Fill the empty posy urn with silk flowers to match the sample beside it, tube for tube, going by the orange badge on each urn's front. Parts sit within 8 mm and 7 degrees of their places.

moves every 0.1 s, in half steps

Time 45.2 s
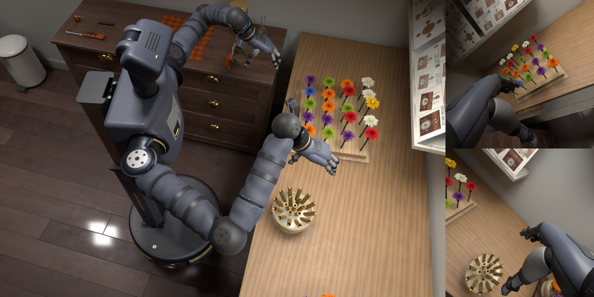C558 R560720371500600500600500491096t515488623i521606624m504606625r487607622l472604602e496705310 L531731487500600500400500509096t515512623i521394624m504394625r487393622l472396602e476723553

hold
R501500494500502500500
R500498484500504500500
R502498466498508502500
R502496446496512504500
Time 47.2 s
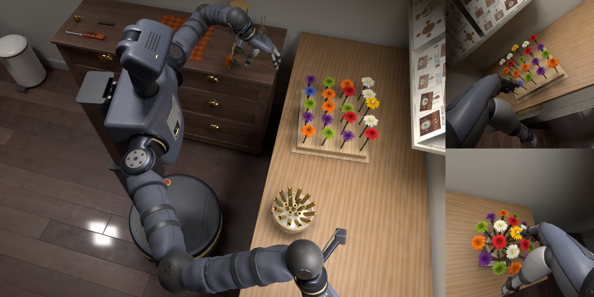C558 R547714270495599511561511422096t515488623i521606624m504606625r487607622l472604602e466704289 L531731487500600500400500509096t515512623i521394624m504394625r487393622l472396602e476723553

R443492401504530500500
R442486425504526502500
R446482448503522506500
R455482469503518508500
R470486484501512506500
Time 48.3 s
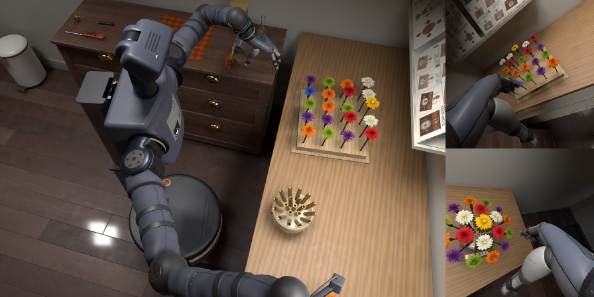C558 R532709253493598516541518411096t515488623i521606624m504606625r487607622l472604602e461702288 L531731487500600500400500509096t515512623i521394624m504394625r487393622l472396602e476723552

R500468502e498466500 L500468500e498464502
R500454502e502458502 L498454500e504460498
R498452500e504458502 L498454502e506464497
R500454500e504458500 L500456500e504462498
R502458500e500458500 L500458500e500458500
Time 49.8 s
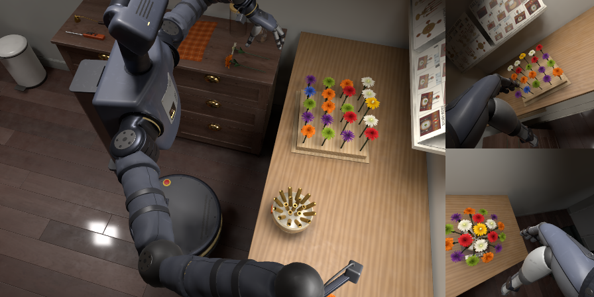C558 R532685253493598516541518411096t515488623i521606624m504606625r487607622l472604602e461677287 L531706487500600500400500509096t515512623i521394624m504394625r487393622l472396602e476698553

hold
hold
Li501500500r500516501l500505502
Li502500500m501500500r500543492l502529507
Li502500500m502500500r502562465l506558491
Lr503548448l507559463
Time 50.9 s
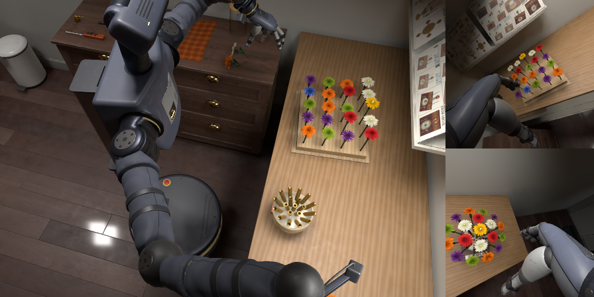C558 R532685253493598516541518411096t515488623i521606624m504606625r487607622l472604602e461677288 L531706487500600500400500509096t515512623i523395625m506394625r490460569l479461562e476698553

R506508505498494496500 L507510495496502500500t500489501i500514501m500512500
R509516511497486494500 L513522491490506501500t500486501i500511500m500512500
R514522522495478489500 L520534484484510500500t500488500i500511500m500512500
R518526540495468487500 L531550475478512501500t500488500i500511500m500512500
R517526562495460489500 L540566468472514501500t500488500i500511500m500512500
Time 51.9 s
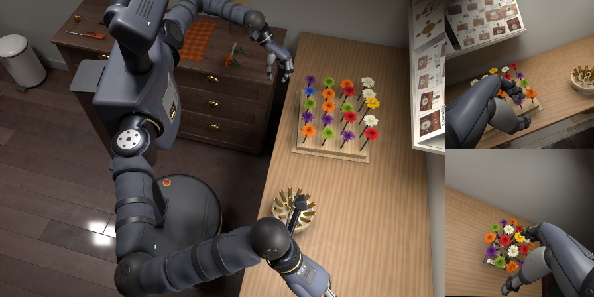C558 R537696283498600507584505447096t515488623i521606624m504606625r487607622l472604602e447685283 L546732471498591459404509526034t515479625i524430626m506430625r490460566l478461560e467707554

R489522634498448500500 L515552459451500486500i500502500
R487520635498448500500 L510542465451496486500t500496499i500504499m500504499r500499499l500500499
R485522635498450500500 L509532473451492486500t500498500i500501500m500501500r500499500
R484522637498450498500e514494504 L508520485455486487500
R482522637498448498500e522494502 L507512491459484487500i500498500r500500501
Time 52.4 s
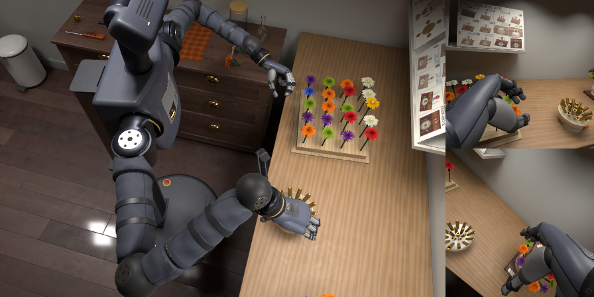C558 R533702322497600502600503495096t515488623i521606624m504606625r487607622l472604602e448686283 L550743461511562422406532512027t515474624i524433626m506432625r490459566l478461559e461715553

R479522630498450498500 L504506496465484490500i500499500e477544487
R480524625500452498500 L506504501469484492500e463574476
R482520607500458496500 L505502507469480492500e441606455
R484514587500466496500 L505500513465474492500
R487510559500476498500 L504500521465470492500
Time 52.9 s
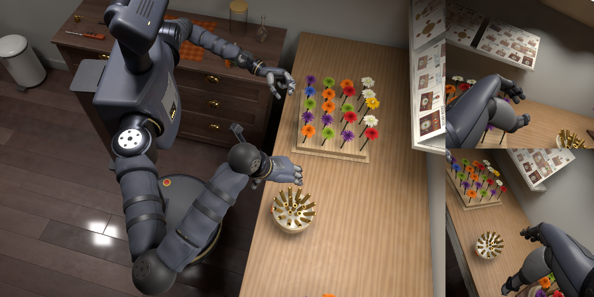C558 R528708353499600499594501535096t515488623i521606624m504606625r487607622l472604602e457686285 L552743461530533411409539484028t515475625i524432626m506432625r490460566l478461559e449737544

R492506535500486500500 L503502528464468494500
R496504516500494500500 L502508534464464496500
L501512540466462496500
R500500500 L499516546468460498500
L494522552470460501500
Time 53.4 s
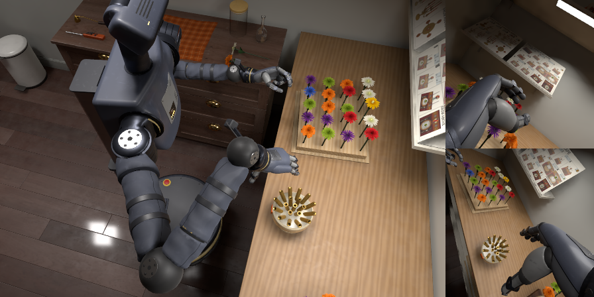C558 R527709357500600499591501542096t515488623i521606624m504606625r487607622l472604602e459686286 L553744472560505420423531444028t515475625i524432626m506432625r490460566l478461559e429762512

L489528557472458501500
L485536563474456501500
L479540560477458505500
L478538556479460508500
L478532548483466508500
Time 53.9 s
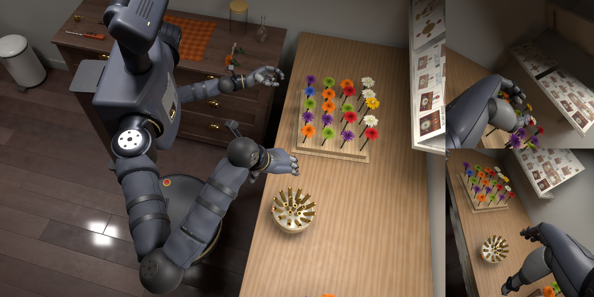C558 R527709357500600499591501542096t515488623i521606624m504606625r487607622l472604602e460686286 L550753489586492449450513414028t515475625i524432626m506432625r490460566l478461559e420768475

L482524538487472509500
L489514527491480507500
L494508515493488505500
L497504506
L498502502500498500500
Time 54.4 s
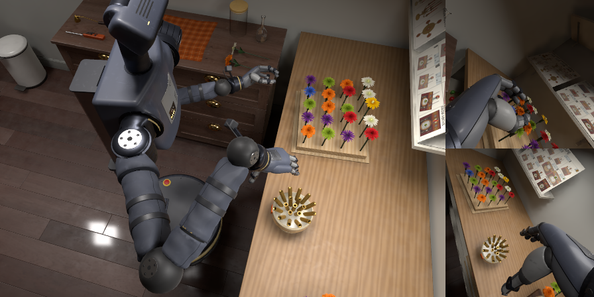C558 R527709357500600499591501542096t515488623i521606624m504606625r487607622l472604602e459686286 L547757496593494464464504407028t515475625i524432626m506432625r490460566l478461559e416767475

L500500500
hold
hold
B506500507
B517500521
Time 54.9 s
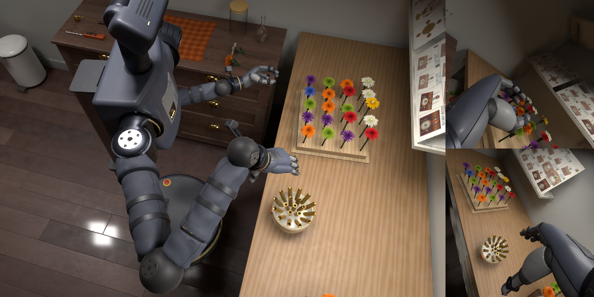C558 R527708358500600499591500542096t515488623i521606624m504606625r487607622l472604602e461686286 L547757497593493465465504406028t515475625i524432626m506432625r490460566l478461559e417767472

B530501539
R516504502 L510506503 B541502554
B550503564
R509502507 L506504505 B553503567
R499500506500498500500 B552503565
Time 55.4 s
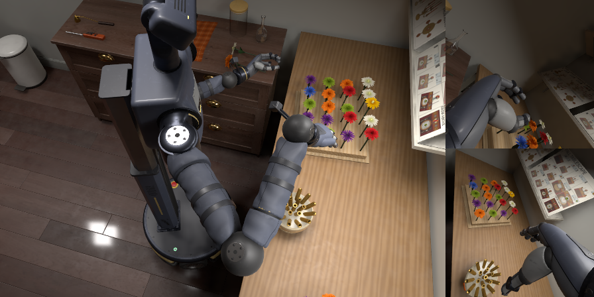C558 R561709380500600499581501559096t515488623i521606624m504606625r487607622l472604602e509686297 L553757520599494484484504401028t515475625i524432626m506432625r490460566l478461559e430767471

B546503558
B537502547
B525501530
B511501512
R491496493 L495496493 B502500499
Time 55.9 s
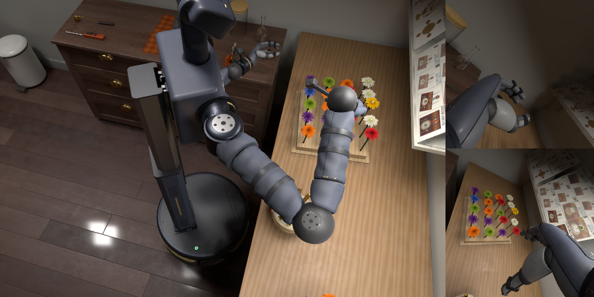C558 R584709402499600499570501571096t515488623i521606624m504606625r487607622l472604602e544686311 L554758539600494499499504400028t515475625i524432626m506432625r490460566l478461559e439767471

B499500489
B499500479
R502502500500502500500 B500500470
R506502501 L508502501 B500500462
R502500498 B500500455
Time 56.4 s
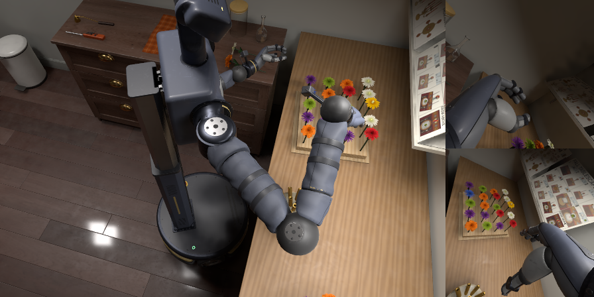C558 R580709391500600499577500564096t515488623i521606624m504606625r487607622l472604602e533686304 L563757530599494490490504401028t515475625i524432626m506432625r490460566l478461559e443767472

B500500448
B500500441
R498500498 B500500434
B500500429
B500500425
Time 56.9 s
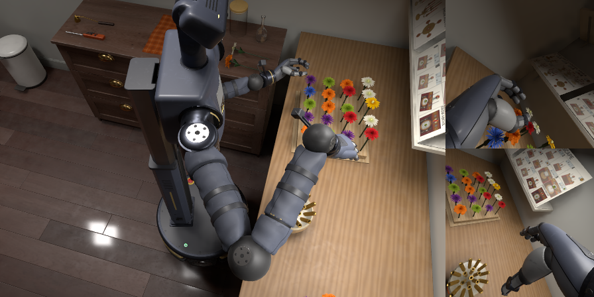C558 R570709367500600499588500548096t515488623i521606624m504606625r487607622l472604602e504686291 L581757507595494471471504404028t515475625i524432626m506432625r490460566l478461559e454767475

L500500498 B500500422
B500501419
B500501417
B500501416
B500501417
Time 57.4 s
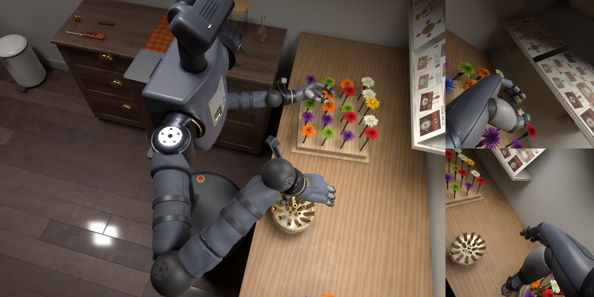C558 R545709335500600500599500516096t515488623i521606624m504606625r487607622l472604602e461686284 L601757464581494441442504419028t515475625i524432626m506432625r490460566l478461559e469767475

B500501418
B500501420
B501501423
B501501427
B500501432
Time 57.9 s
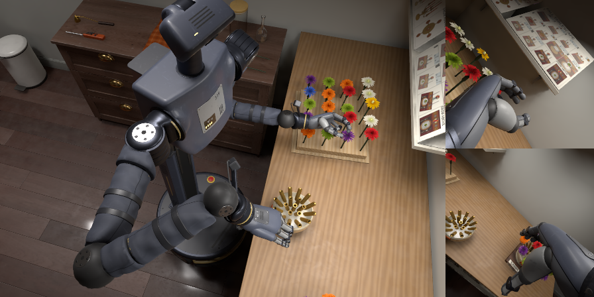C558 R515709315500600500599500487096t515488623i521606624m504606625r487607622l472604602e421686290 L606757421560494421421504439028t515475625i524432626m506432625r490460566l478461559e483767470

B500501438
B500501445
B501501452
L502500502 B501501459
B500501467
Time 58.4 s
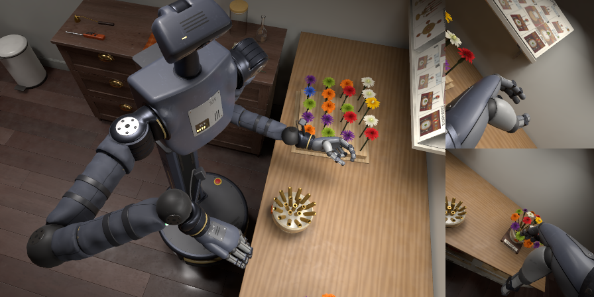C558 R492709306500600500595500468096t515488623i521606624m504606625r487607622l472604602e395686301 L603757393544494410410504456028t515475625i524432626m506432625r490460566l478461559e492767465

R504500500 L502500502 B500501475
B500501485
L500500504
B493501509
B481500528
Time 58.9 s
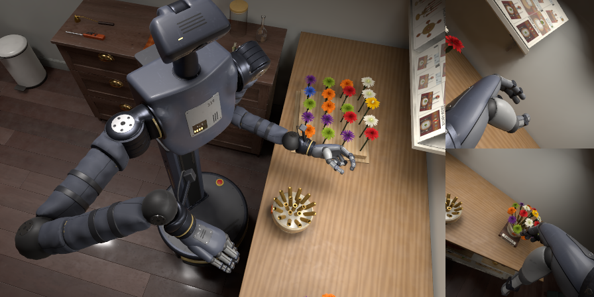C558 R486709305500600500593500463096t515488623i521606624m504606625r487607622l472604602e388686305 L601757386539494408408504461028t515475625i524432626m506432625r490460566l478461559e493767465

R499498506 L499498506 B469499548
R496494514 B464498560
B466498557
B474499544
B488499524
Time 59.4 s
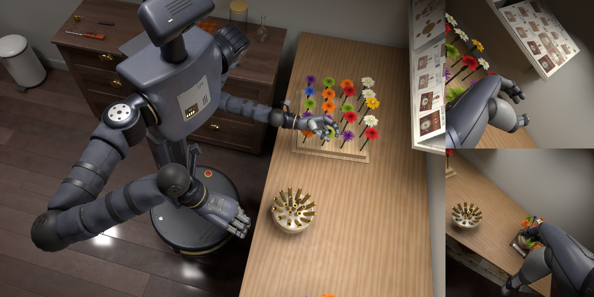C558 R493708324500600499597500477096t515488623i521606624m504606625r487607622l472604602e397686307 L594757421552493415415504448028t515475625i524432626m506432625r490460566l478461559e476767482

R504506486
L505504489
hold
hold
hold
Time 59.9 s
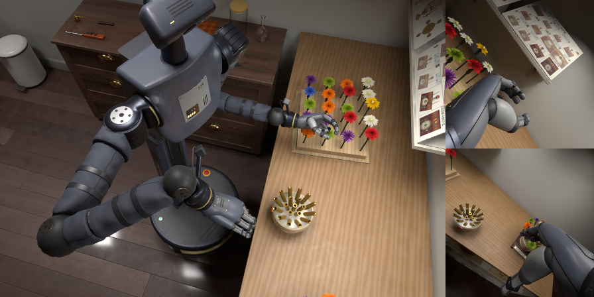C558 R496709324499600500598501480096t515488623i521606624m504606625r487607622l472604602e399686306 L594757424554494416416504445028t515475625i524432626m506432625r490460566l478461559e475767482

hold
hold
hold
R500500500
B500500500
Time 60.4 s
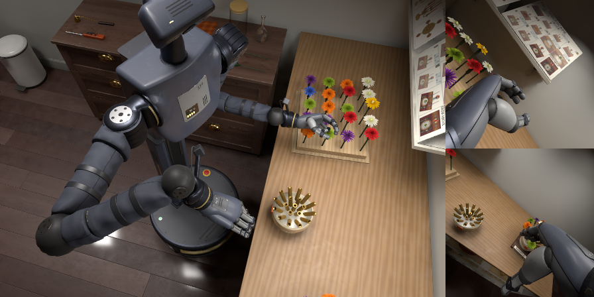C558 R495709324500600500598500480096t515488623i521606624m504606625r487607622l472604602e399686306 L594757424554494416416504446028t515475625i524432626m506432625r490460566l478461559e475767482

Le508500517
Le521498543
Le535494564
Le546490576
Le555486581
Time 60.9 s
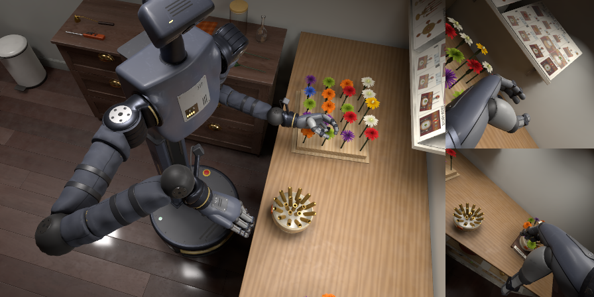C558 R495709324500600500598500480096t515488623i521606624m504606625r487607622l472604602e399686306 L594757424554494416416504446028t515475625i524432626m506432625r490460566l478461559e481766494

Le563480580
Le568476574
Le573472567
Le576468561
Le580464553
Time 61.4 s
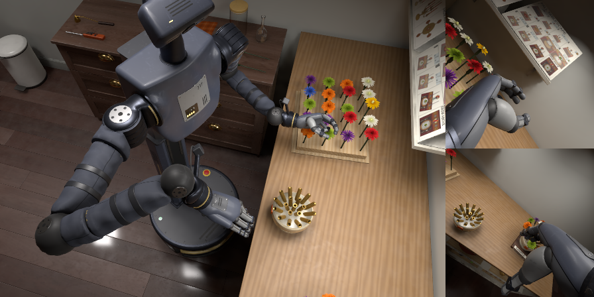C558 R495709324500600500598500480096t515488623i521606624m504606625r487607622l472604602e399686306 L594757424554493416416504446028t515475625i524432626m506432625r490460566l478461559e500759513

Le581462546
Le582460538
Le583458530
Le562468519
hold
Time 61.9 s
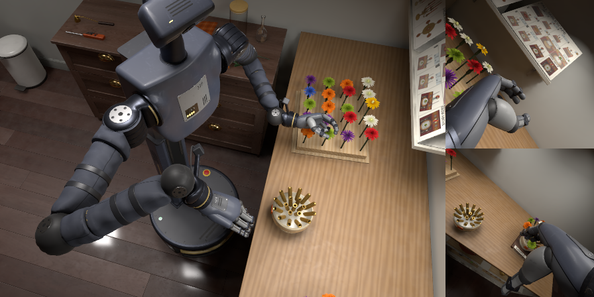C558 R495709324500600500598500480096t515488623i521606624m504606625r487607622l472604602e399686306 L594757424554493416416504446028t515475625i524432626m506432625r490460566l478461559e520749522

hold
hold
L499500510500498500500
L499502522500494500500
L497502542502488498500
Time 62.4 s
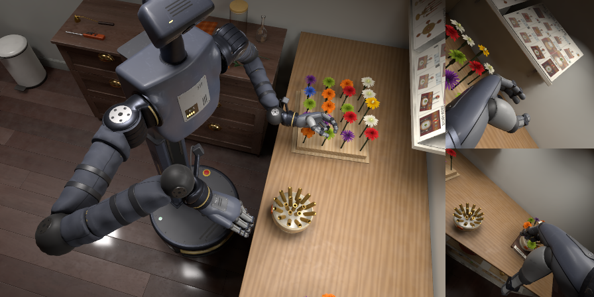C558 R495709324500600500598500480096t515488623i521606624m504606625r487607622l472604602e399686306 L594757425555493417417504445028t515475625i524432626m506432625r490460566l478461559e520748523

L493504560502480498500
L490504583502474498500
L490506602502468498500e460474534
L489506615502464496500e456470535
L486506621502462496500e450474533
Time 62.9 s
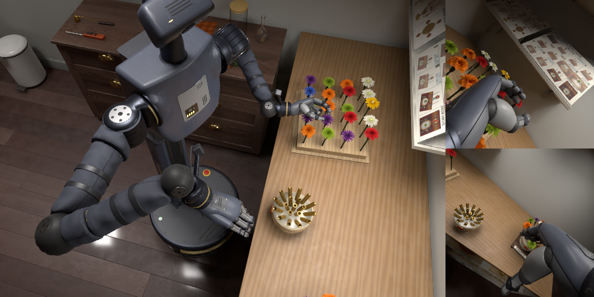C558 R495709324500600500598500480096t515488623i521606624m504606625r487607622l472604602e399686306 L592758447572494431431506428028t515475625i524432626m506432625r490460566l478461559e510742531

L482510623502462498500e444476528
L480516621502462498500e445480520
L478526618502462498500e446486512
L475534616502460500500e445492506
L463542611500460502500e442498497
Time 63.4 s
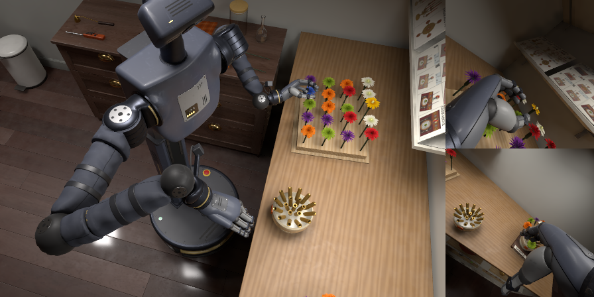C558 R495709324500600500598500480096t515488623i521606624m504606625r487607622l472604602e399686306 L587764483592495462462510408028t515475625i524432626m506432625r490460566l478461559e496737536

L454550603500462504500e442502493
L453558593499466508500e449504490
L462562584499470512500e461506490
L477570578498474516500e477508489
R502500500 L494574572498480516500e491510491
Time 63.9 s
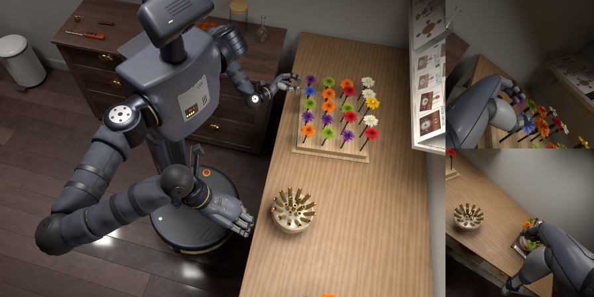C558 R495709324500600500598500480096t515488623i521606624m504606625r487607622l472604602e399686306 L577778507599502488488508401028t515475625i524432626m506432625r490460566l478461559e484738534

L505566559496486516500e503510492
L509554547496490514500e507508495
L509536531499492510500e506506497
L506520517499496506500
L503508506500498504500
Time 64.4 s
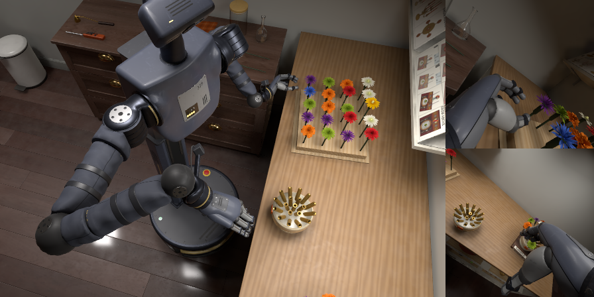C558 R495709324500600500598500480096t515488623i521606624m504606625r487607622l472604602e399686306 L578792520599512498498505400028t515475625i524432626m506432625r490460566l478461559e486740533

L500504502
hold
hold
L512500499
L526500501500500498500
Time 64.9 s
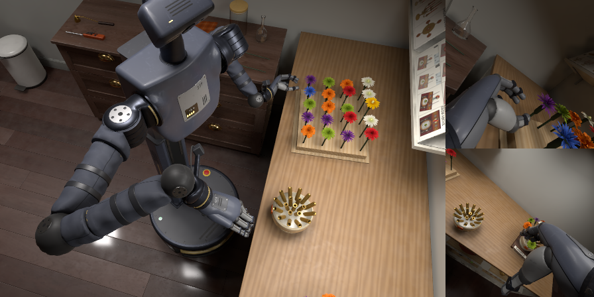C558 R495709324500600500598500480096t515488623i521606624m504606625r487607622l472604602e399686306 L580793520599514499498505400028t515475625i524432626m506432625r490460566l478461559e486740533

L540500501
L548500499
L548500499
L542498499
L530496497
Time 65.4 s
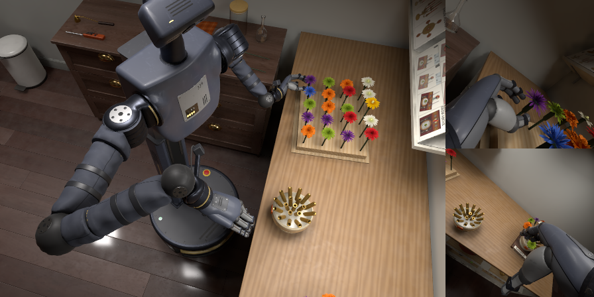C558 R495709324500600500598500480096t515488623i521606624m504606625r487607622l472604602e399686306 L591793520599513499498505400028t515475625i524432626m506432625r490460566l478461559e493743531

L516494498502500500500
L506496499
L502498500
hold
Lt500494500i500506500m500505500
hold
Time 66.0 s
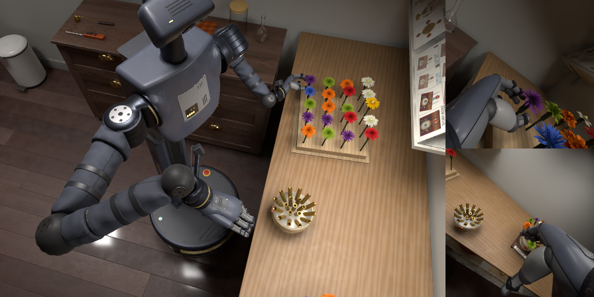C558 R495709324500600500598500480096t515488623i521606624m504606625r487607622l472604602e399686306 L593792520599513499498506400023t515472625i524434626m506434625r490460566l478461559e494744531

Lt500494500i500506500m500505500
Lt500495500i500506500m500505500
Lt500495500i500506500m500505500
Lt500495500i500506500m501505500
Lt500499500i500503500m501505500
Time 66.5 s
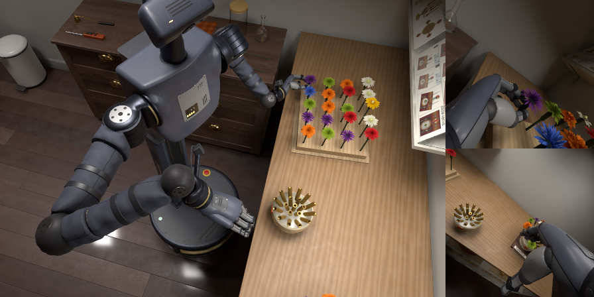C558 R495709324500600500598500480096t515488623i521606624m504606625r487607622l472604602e399686306 L593792520599513499498506400010t515466625i524442626m506442626r490460566l478461559e494744531

Li499501499m500505500
Lt500496499i499504499m500501499
Lt500491498i499505499m499502499r500500499
Lt501486496i499506499m500503498r500500497l501499498
Lt501485495i499507497m499505497
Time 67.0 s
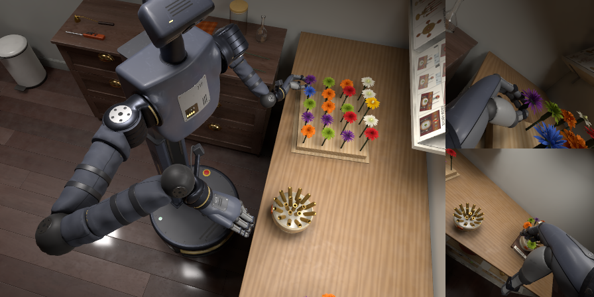C558 R495709324500600500598500480096t515488623i521606624m504606625r487607622l472604602e399686306 L593792520599513499498506400007t515465625i524443626m506443626r490460564l479461558e494744531

Li499508497r500500497l501499497
Lm500506497r500500497
Lm500505498l500500498
Lt500488496r500500497l500500498
hold
L500494500r500500497l500499498
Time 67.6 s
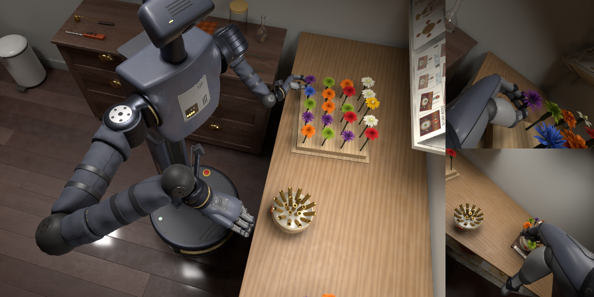C558 R495709324500600500598500480096t515488623i521606624m504606625r487607622l472604602e399686306 L593792520599513499498506400005t515464624i524443626m506444625r491460560l479460554e494744531

L500484500e503488510
L500468502r499499497l500499498
L500452502
L500434498
L505418493500502498500r500499499l500499499e497462528
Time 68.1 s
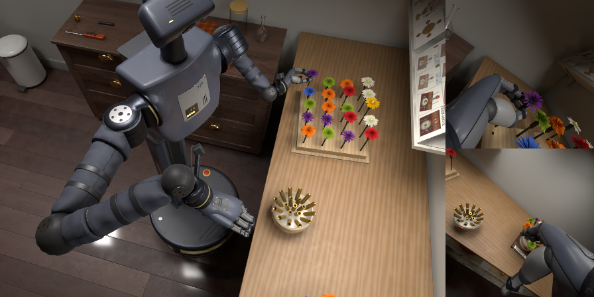C558 R495709324500600500598500480096t515488623i521606624m504606625r487607622l472604602e399686306 L593780520599513499498506400004t514464624i524444626m506444625r490459557l478459552e493738535

L514406479500504496500e507462527
L526396463500506496500e518470522
L535396444501510494500e529480513
L540402428501514494500e542490507
L542414414501518494500e550500500
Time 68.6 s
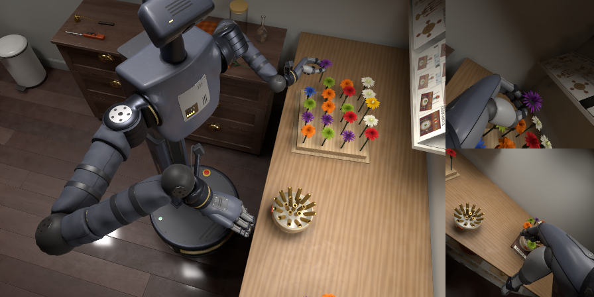C558 R495709324500600500598500480096t515488623i521606624m504606625r487607622l472604602e399686306 L601754506599509490489506401004t514463624i524445625m506444625r490458556l478458551e499731540

L539428404499522494500t503489497m500505498r500499499e557506492
L532446393496526496500e562510489
L523464384494530499500e562512483
L514480379494532503500e559516479
L506490374493534505500e555518474
